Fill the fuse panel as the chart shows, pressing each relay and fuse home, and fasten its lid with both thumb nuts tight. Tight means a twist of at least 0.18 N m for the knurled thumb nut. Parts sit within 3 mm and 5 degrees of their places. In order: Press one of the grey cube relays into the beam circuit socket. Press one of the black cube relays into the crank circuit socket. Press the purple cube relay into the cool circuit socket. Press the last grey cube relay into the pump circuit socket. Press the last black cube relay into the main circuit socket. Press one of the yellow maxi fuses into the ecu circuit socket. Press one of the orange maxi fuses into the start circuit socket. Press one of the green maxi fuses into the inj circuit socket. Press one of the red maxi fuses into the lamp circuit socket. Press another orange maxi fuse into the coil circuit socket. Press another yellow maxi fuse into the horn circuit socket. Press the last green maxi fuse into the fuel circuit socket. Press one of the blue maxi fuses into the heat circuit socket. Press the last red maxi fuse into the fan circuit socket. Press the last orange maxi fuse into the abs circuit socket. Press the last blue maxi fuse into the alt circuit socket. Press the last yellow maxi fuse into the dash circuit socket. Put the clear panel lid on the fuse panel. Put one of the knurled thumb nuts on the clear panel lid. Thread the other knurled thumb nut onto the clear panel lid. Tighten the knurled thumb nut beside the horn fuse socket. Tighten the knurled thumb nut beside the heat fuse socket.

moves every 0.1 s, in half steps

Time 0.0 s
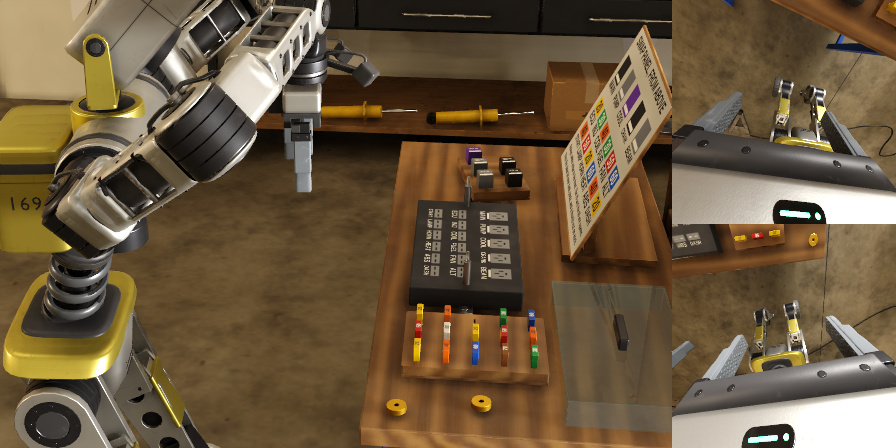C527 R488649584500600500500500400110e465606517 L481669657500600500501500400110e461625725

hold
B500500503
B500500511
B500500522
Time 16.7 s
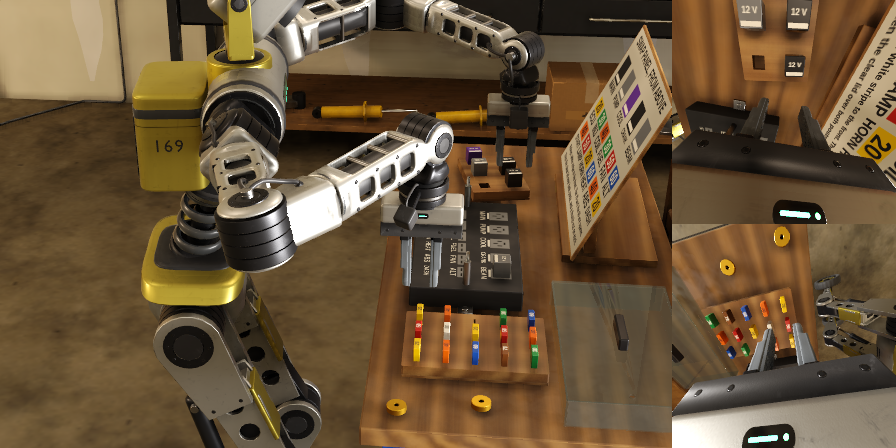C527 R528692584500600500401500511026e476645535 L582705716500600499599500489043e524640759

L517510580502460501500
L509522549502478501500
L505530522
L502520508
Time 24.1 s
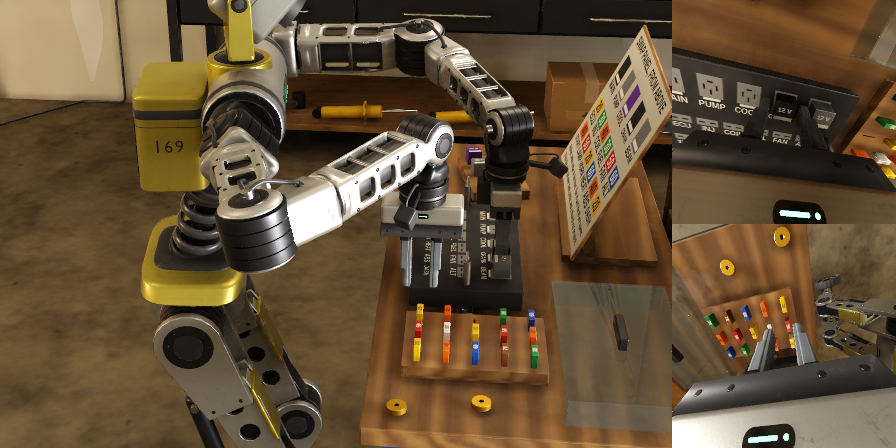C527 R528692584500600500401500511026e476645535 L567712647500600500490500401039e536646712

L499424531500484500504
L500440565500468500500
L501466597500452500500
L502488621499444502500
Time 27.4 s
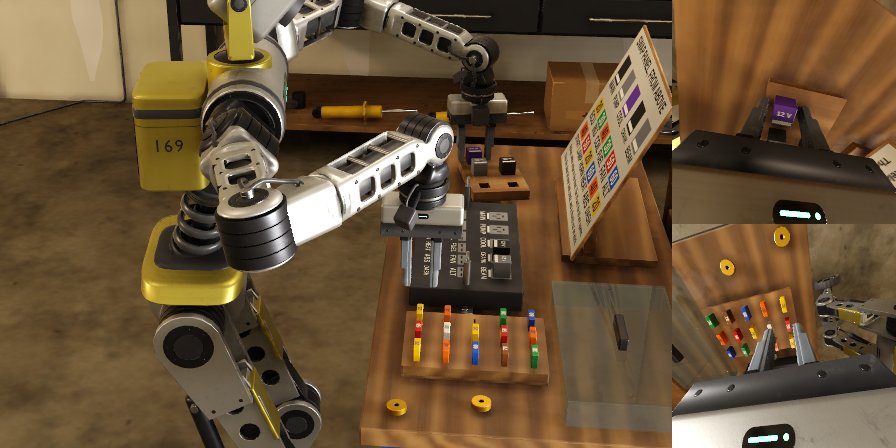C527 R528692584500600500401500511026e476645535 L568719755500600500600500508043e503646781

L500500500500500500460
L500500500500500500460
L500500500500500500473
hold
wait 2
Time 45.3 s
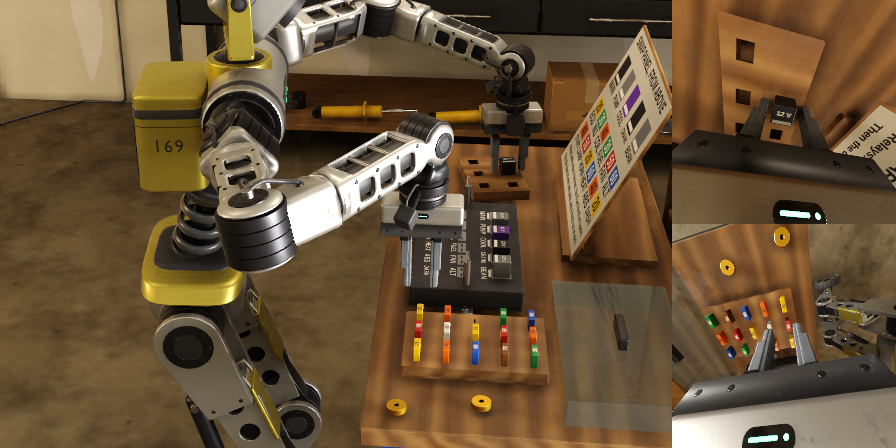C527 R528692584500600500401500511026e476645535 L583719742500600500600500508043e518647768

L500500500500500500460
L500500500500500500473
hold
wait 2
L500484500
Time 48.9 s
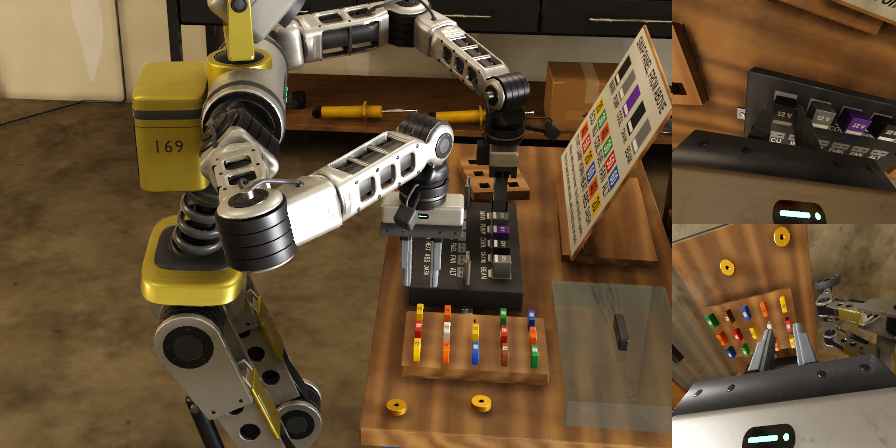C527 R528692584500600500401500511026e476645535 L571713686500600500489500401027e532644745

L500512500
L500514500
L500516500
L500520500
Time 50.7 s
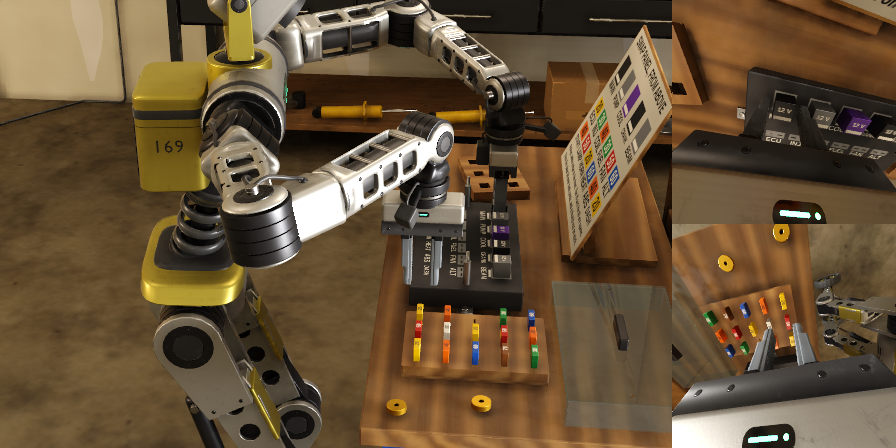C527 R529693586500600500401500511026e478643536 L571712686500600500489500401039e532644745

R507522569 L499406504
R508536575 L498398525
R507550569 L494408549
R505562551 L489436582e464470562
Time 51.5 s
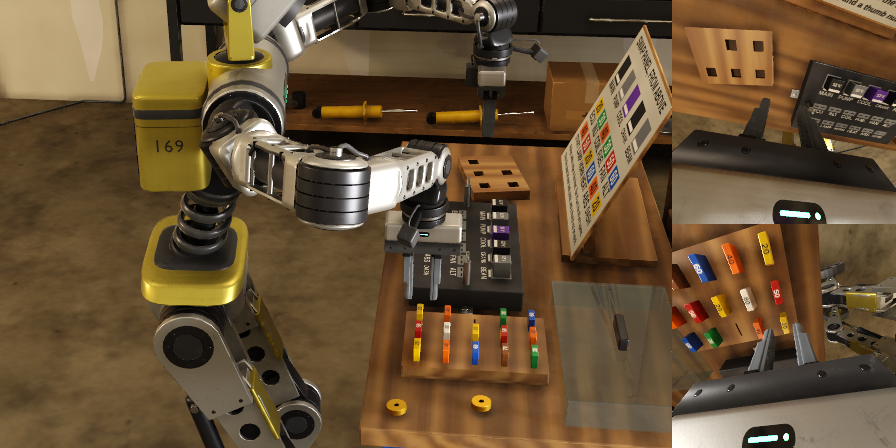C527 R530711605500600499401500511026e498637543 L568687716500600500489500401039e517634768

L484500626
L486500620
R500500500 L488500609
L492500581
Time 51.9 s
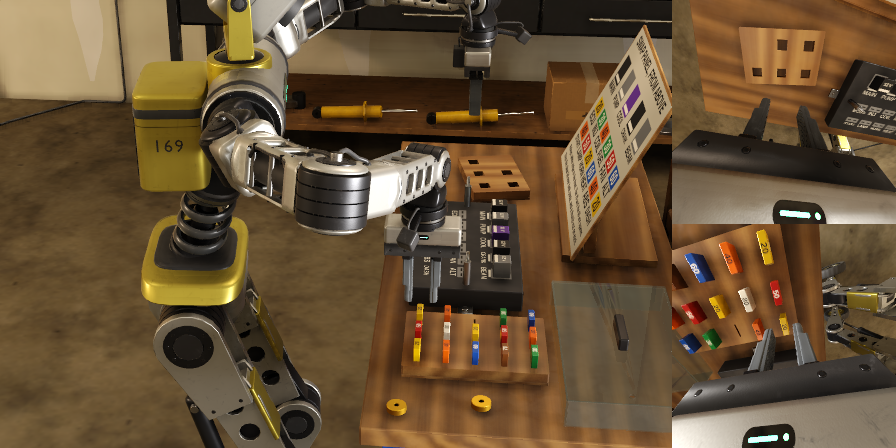C527 R530711605500600500401500511026e498638543 L564687742500600500489500401039e503638780

L496500550
L497500522
hold
hold
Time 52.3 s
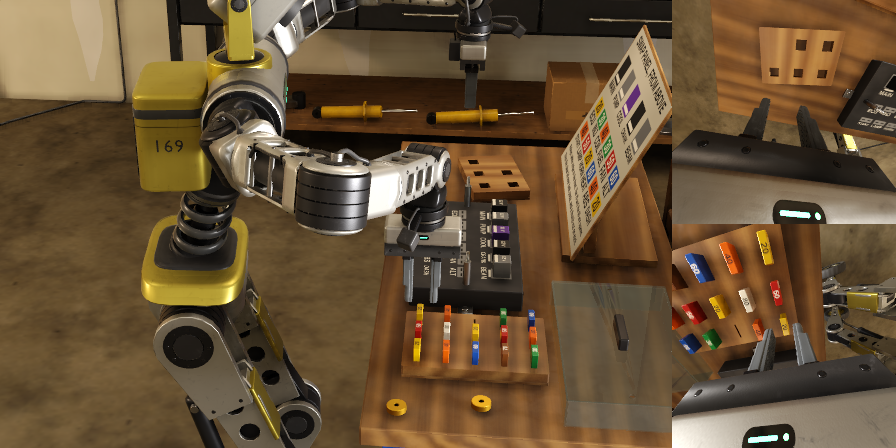C527 R530711605500600500401500511026e498638543 L564687749500600500489500401039e500639783

hold
R499508502
R499516502
R499528502
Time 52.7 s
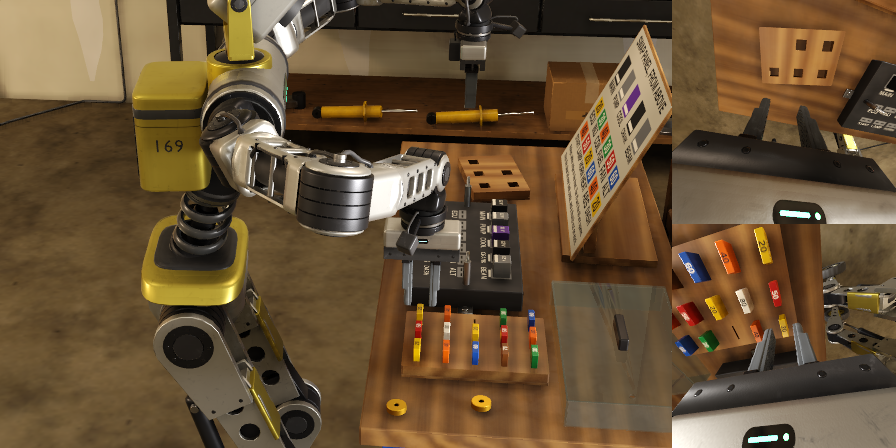C527 R530714605500600500401500511026e499638544 L564687749500600500489500401039e500639782

R499534502e507524500
R499530502 Le501494498
R500522500
L500500500
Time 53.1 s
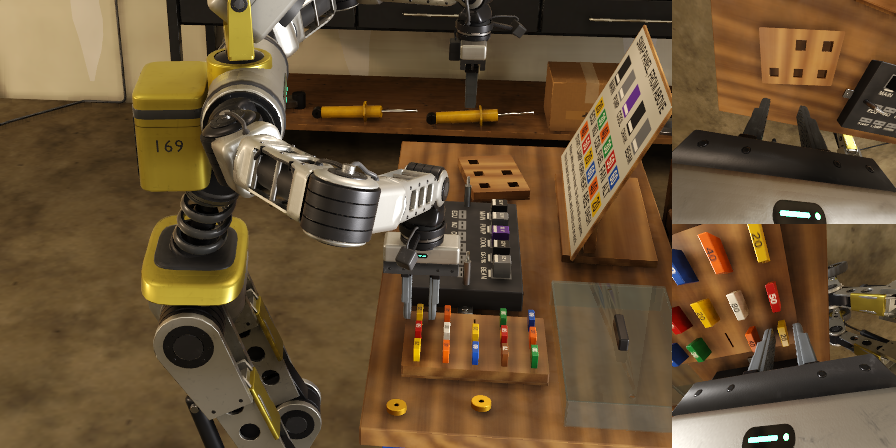C527 R530720605500600499401500511026e500642544 L564687748500600500489500401039e500638782

R500504500
hold
R500500500500500500474
hold
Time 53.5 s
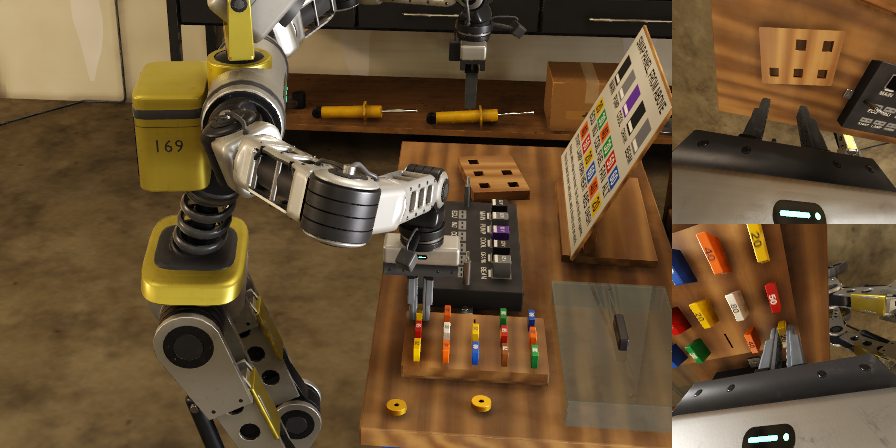C527 R530720605500600500401500511008e500642544 L564687749500600500489500401039e500638782

hold
hold
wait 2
R500484500
R500464500
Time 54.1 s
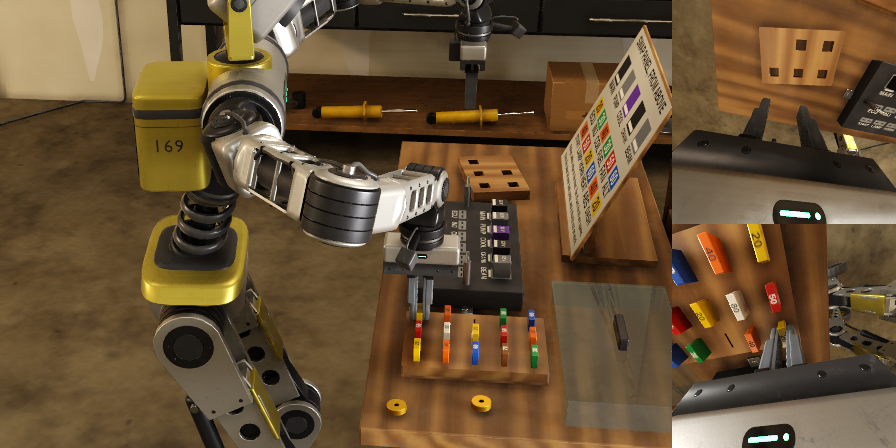C527 R530718605500600500401500511008e500642544 L564687749500600500489500401039e500638782

R502440508
R506424520
R515436550
R524462580
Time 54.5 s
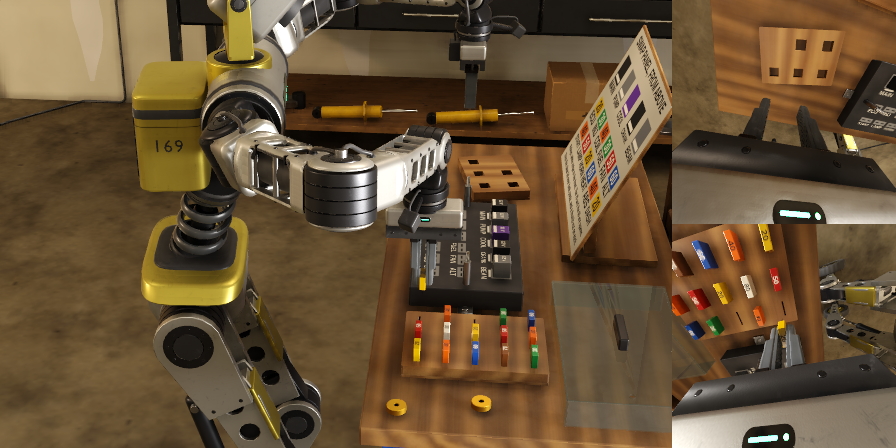C527 R531706609500600500401500511008e503636546 L564687748500600500489500401039e500638782

R532484605e593460580
R536494617e596468602
R538500623503500499500e588478610
R537502625
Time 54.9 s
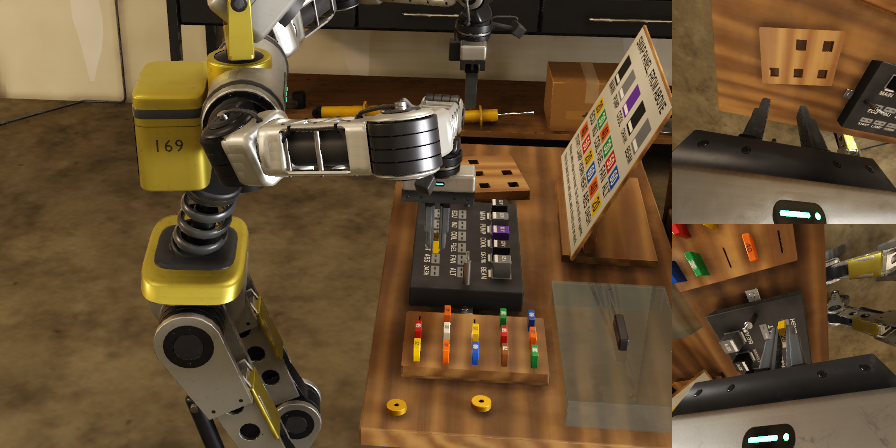C527 R539703634500600499401500511008e523629567 L564687749500600500489500401039e500638782

R537502625
R537500625
R538500623
R538500621
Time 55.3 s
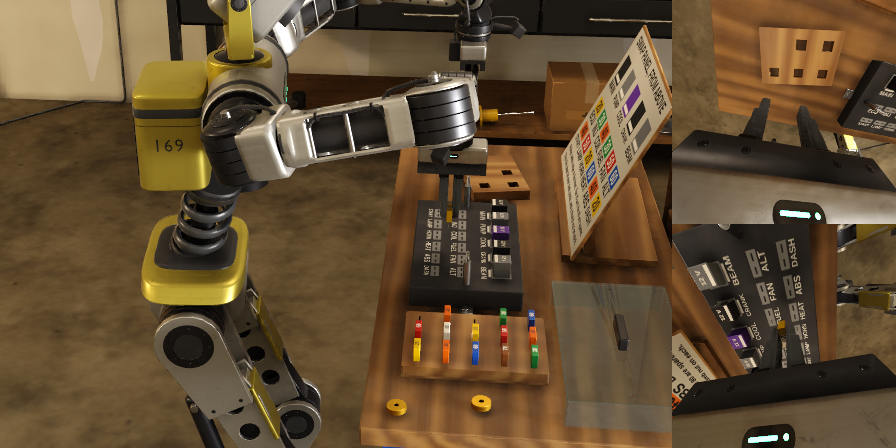C527 R546703658499600499401499511008e534630592 L564687749500600500489500401039e500638782

R539500619
R536504612e508514615
R528516588
R519530558
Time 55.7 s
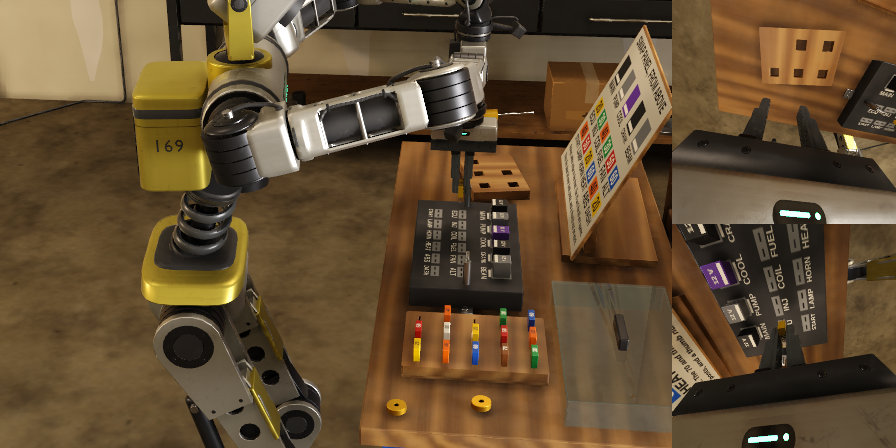C527 R553704684499600499401499511008e537634616 L564687749500600500489500401039e500638782

R513538528
R507536507
R503522499
hold
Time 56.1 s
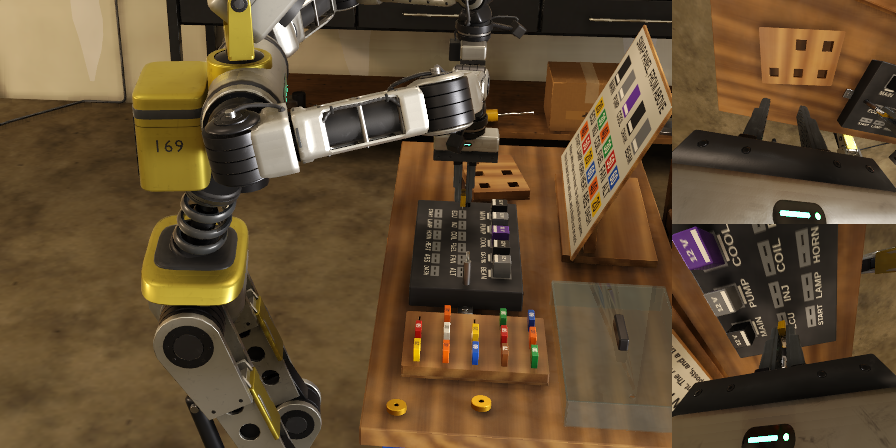C527 R555710688500600500401500511008e537638620 L564687749500600500489500401039e500638782

hold
hold
R501504498
R501508498
R501510498
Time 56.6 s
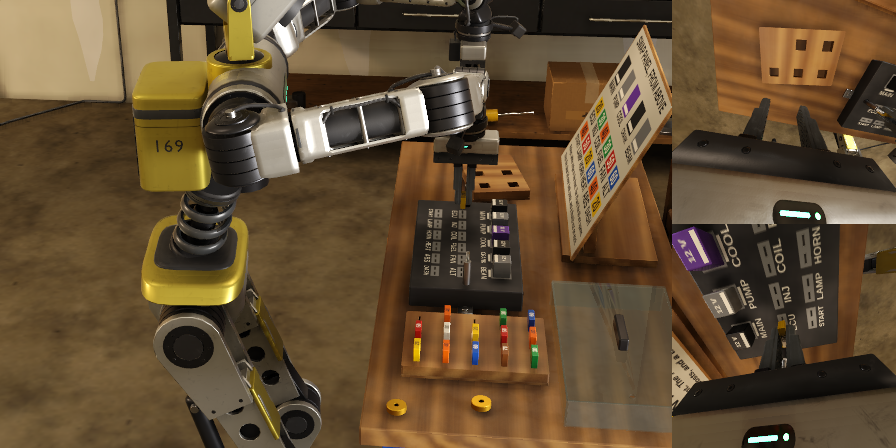C527 R555712688500600500401500511008e537639620 L564687749500600500489500401039e500638782

R500510500
R500512500
R500512500
R500512500
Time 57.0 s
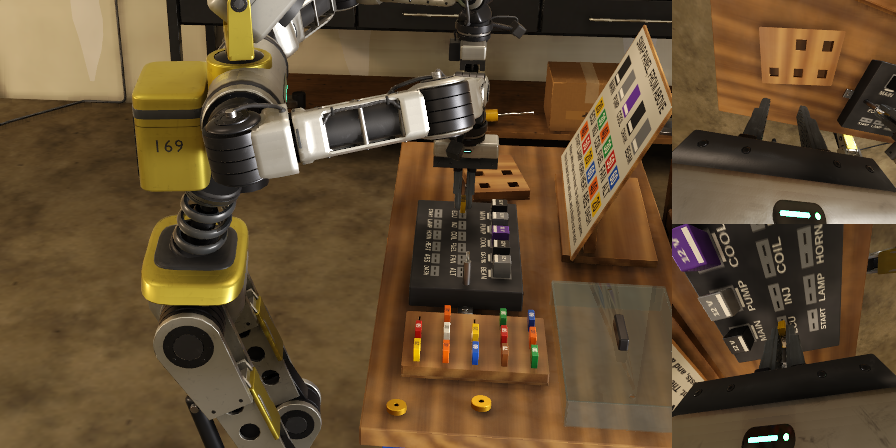C527 R555713688500600500401500511008e537640620 L564687749500600500489500401039e500638782

R500516500
R500518500
R500518500
R500522500
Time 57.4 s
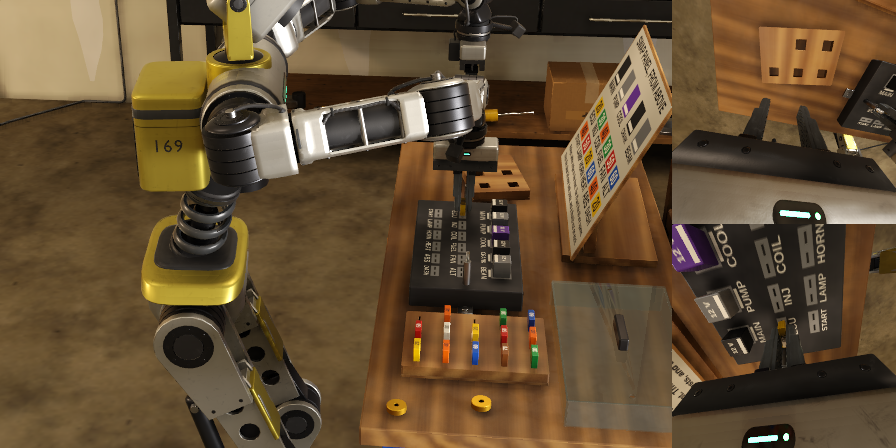C527 R555715688500600500401500511008e537641620 L563687748500600500489500401039e500638782

R500524500
R500522500
hold
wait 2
R500510500
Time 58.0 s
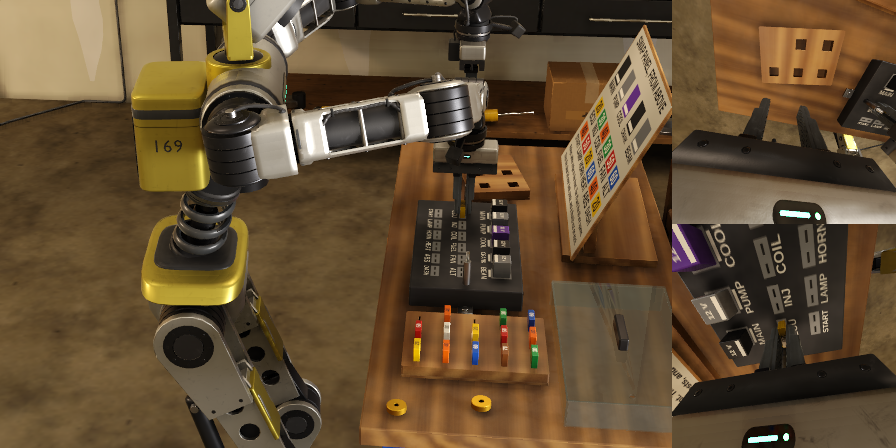C527 R555716688500600500401500511008e537641621 L563687748500600500489500401039e500638782

R500502500499500502514
R500500500
hold
hold
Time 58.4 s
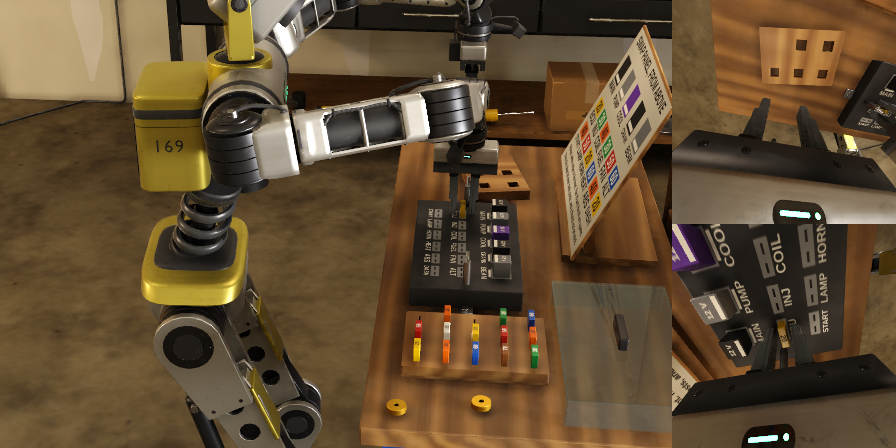C527 R555716688500600499401500511022e537641621 L564687749500600500489500401039e500638782

R501496498
R501484498
R501468498
R498442492
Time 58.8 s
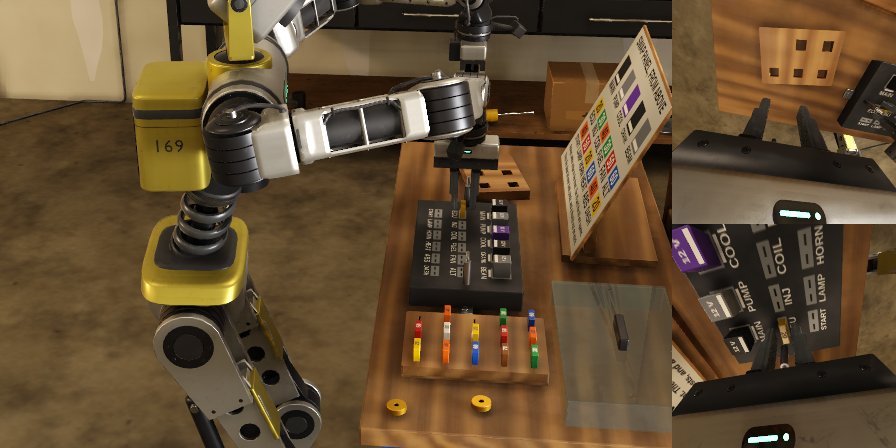C527 R555712687500600500401500511022e537639620 L564687749500600500489500401039e500638782

R495424478500500500504
R490432446
R484456415
R481478391
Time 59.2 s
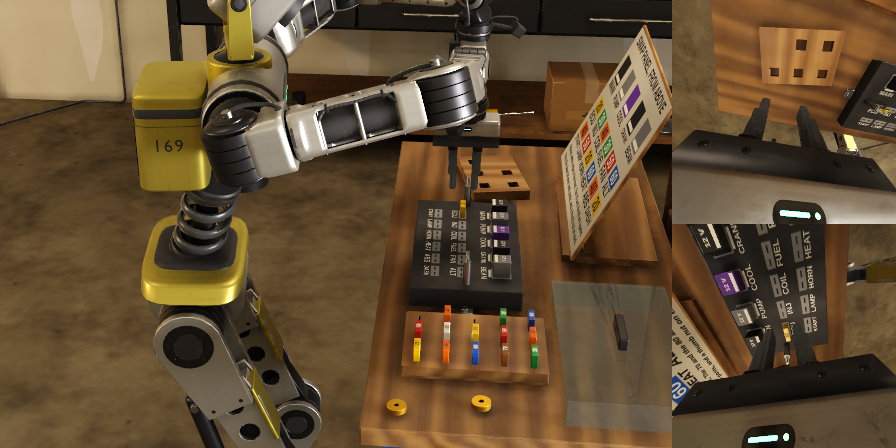C527 R553699677500600500401500511026e536631608 L564687749500600500489500401039e500638782

R480494381e480478381
R479502376
R477502375
R478502373
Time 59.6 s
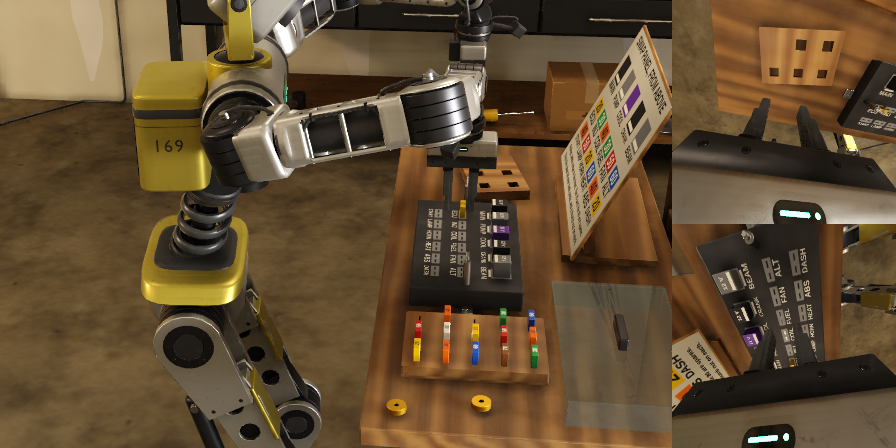C527 R549698654500600500401500511026e530628583 L564687749500600500489500401039e500638782

R478502373
R477502375
R479502376
R479510379e416520406
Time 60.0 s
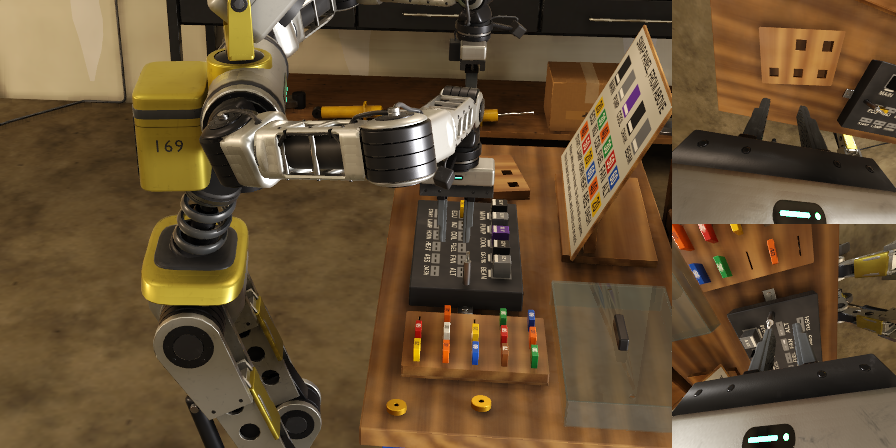C527 R544698624500600500401500511026e516631559 L564687749500600500489500401039e500638782

R479520386e416524421
R483542412
R491560441
R495558471
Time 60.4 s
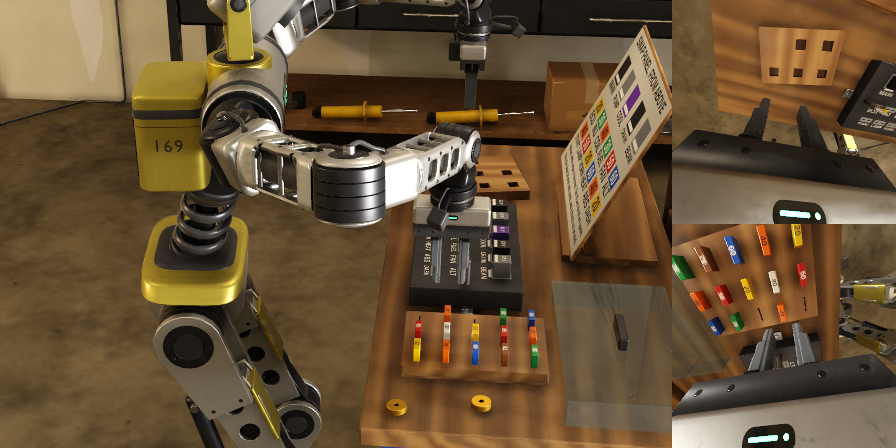C527 R541706606500600500401500511026e502638546 L563687748500600500489500401039e500638782

R499542490
R501520498
hold
R500500500
hold
R500502500
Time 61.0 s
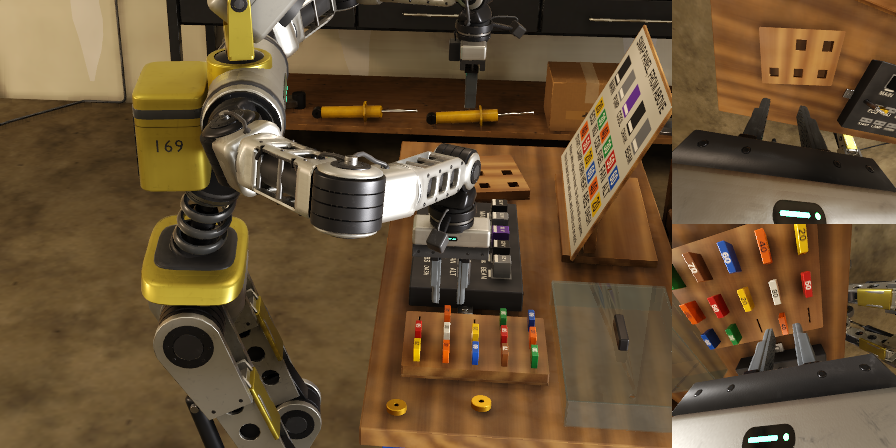C527 R541712604500600500401500511026e503640545 L564687749500600500489500401039e500638782

R500508500
R500516500
R500526500
R500534500
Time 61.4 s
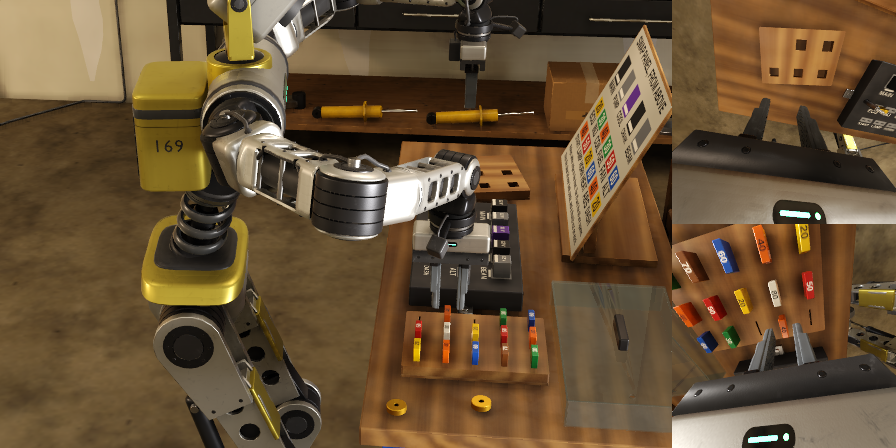C527 R541715604500600500401500511026e503641546 L564687749500600500489500401039e500638782

R500530500
R500520500
R500510500
hold
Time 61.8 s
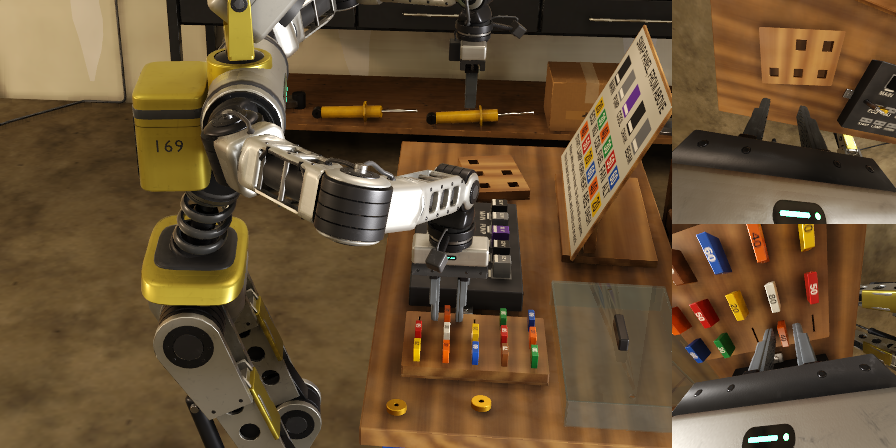C527 R541720604500600500401500511026e504643546 L564687749500600500489500401039e500638782

hold
R500500500501500498474
hold
R498500499500500500500
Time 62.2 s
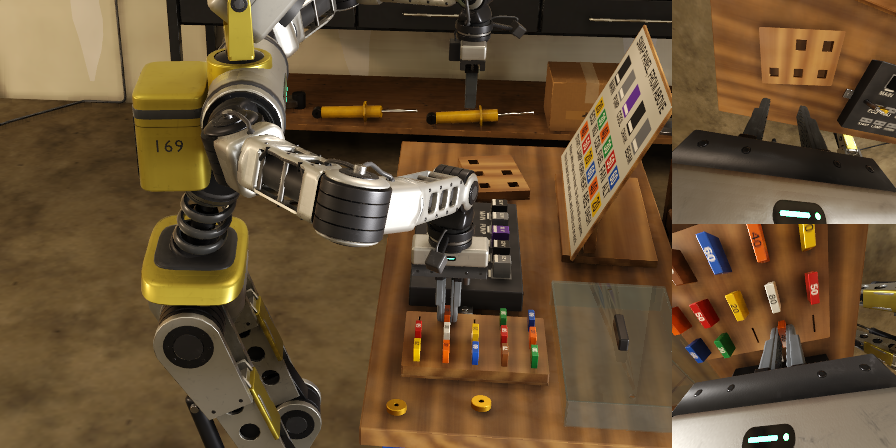C527 R541720604500600500401500511008e504643546 L564687749500600500489500401039e500638782

hold
R500500500
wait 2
R500484500
R499464502
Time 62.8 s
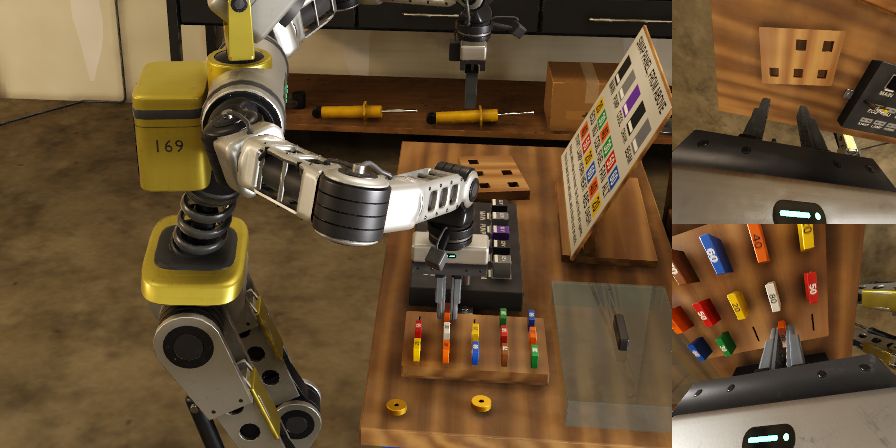C527 R541717604500600500401500511008e504643546 L564687749500600500489500401039e500638782

R500440507e494472501
R501424520
R503436550
R504462582
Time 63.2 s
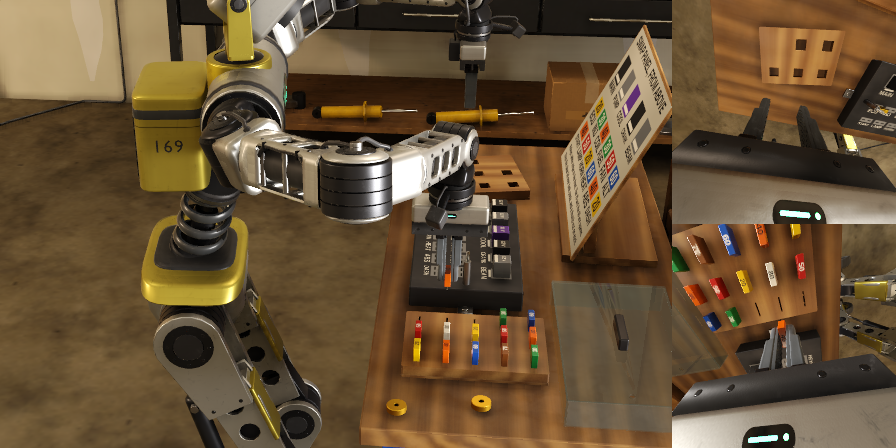C527 R541704612500600500401500511008e505636548 L563687748500600500489500401039e500638782

R505484609
R505496623
R506500629e582478604
R506500629e570480611
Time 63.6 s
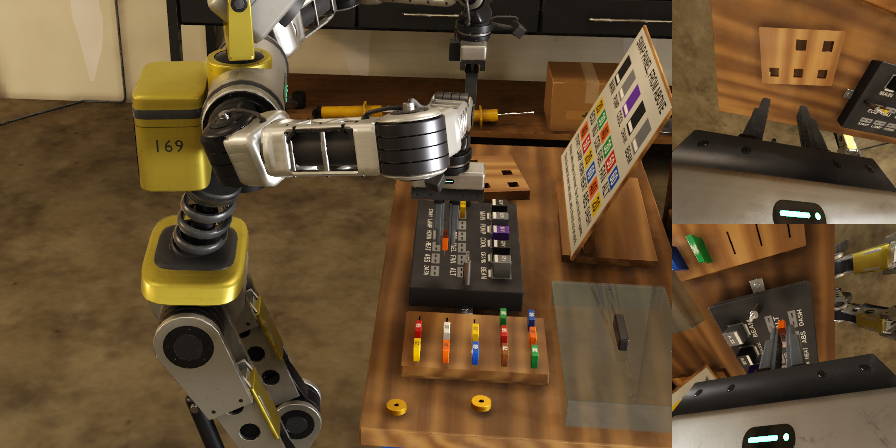C527 R542703638500600499401500511008e523631567 L564687749500600500489500401039e500638782

R505500628
R505502628
R507500627
R507500627
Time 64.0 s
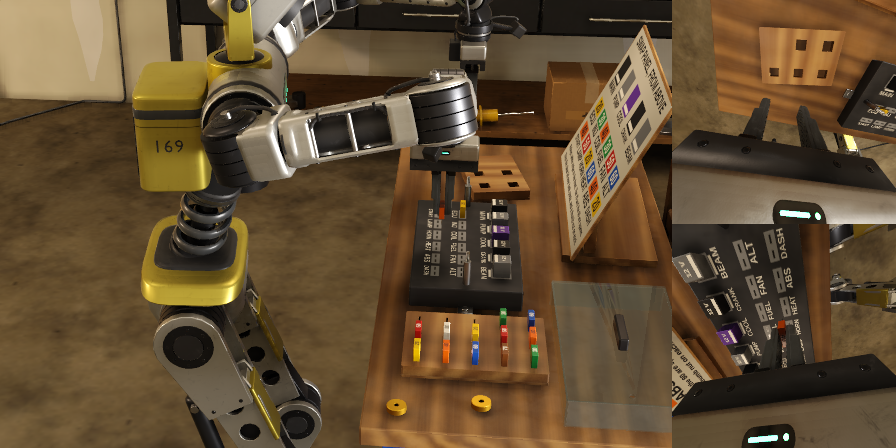C527 R543703661500600499401500511008e534631592 L564687749500600500489500401039e500638782

R507500624
R505504616
R505516590e500512587
R505530558
